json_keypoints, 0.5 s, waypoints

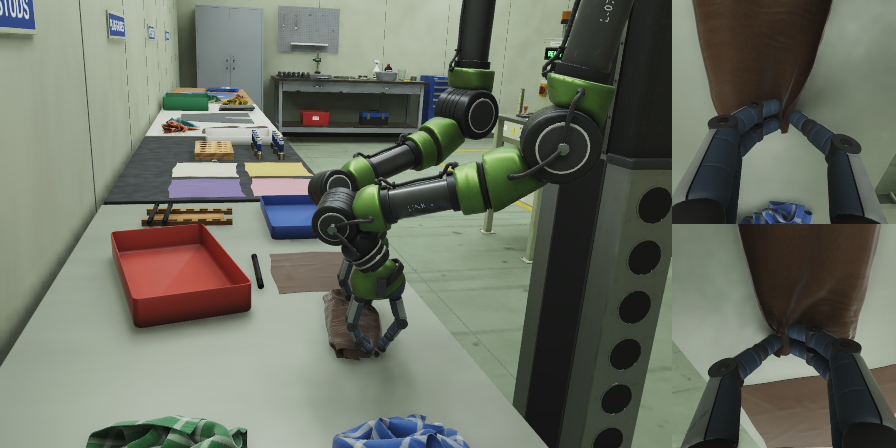R 308 -121 837, 0 0 -100, 99 -14 0, 7, tips 0 -12 145, 12 12 146, -12 13 146. L 337 68 837, 0 0 -100, -99 14 0, 9, tips 0 14 146, 12 -12 147, -12 -11 146. Base. Camera 609 937 1316, -21 -93 -29, -98 21 4
{"right": {"points": [308.0, -120.4, 956.6, 294.3, -118.9, 836.7, 321.3, -122.7, 836.6], "thumb": [0.0, -11.9, 145.2], "index": [11.5, 12.2, 146.1], "middle": [-11.5, 12.8, 145.9]}, "left": {"points": [336.7, 68.1, 957.3, 322.4, 69.9, 837.3, 350.7, 65.8, 837.2], "thumb": [0.0, 13.9, 145.8], "index": [11.5, -12.2, 146.8], "middle": [-11.5, -11.4, 146.2]}, "base": [0.0, 0.0, 0.000]}

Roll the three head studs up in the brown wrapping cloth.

{"right": {"points": [312.6, -121.8, 955.1, 303.1, -120.3, 835.1, 323.4, -123.2, 835.2], "thumb": [0.0, -3.6, 145.3], "index": [11.5, 4.6, 146.2], "middle": [-11.5, 6.0, 146.1]}, "left": {"points": [341.2, 67.0, 955.8, 331.7, 68.7, 835.8, 351.5, 65.8, 835.8], "thumb": [0.0, 3.1, 145.9], "index": [11.5, -2.9, 146.8], "middle": [-11.5, -1.8, 146.4]}, "base": [0.0, 0.1, 0.000]}
